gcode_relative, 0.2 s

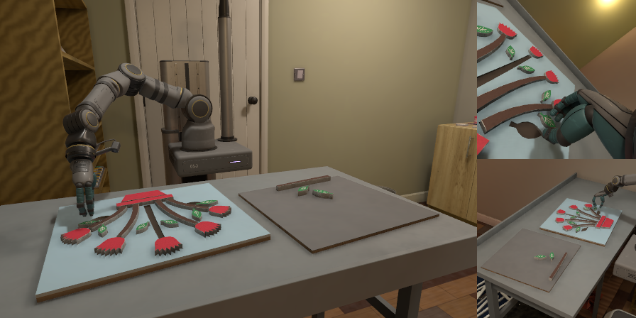R 476 -351 52, 0 0 -100, 100 -4 0, 23, tips 12 22 105, 18 58 106, 4 57 106. Base. Camera 1211 -233 329, -92 32 -24, 33 94 -2

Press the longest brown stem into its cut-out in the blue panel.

G91 G1 X-0.2 Y0.1 Z1.2 A0.0 B0.0 C0.0 S22.8
